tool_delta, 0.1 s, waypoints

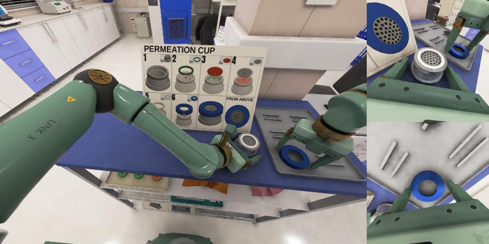R 368 385 205, -1 100 -1, 75 0 -66, 93. L 217 392 245, 81 37 45, 48 -1 -87, 94. Base. Camera 1307, 0 74 67, 100 0 0

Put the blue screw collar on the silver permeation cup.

R500500499499500501478 L499500500500499501475 B500500500
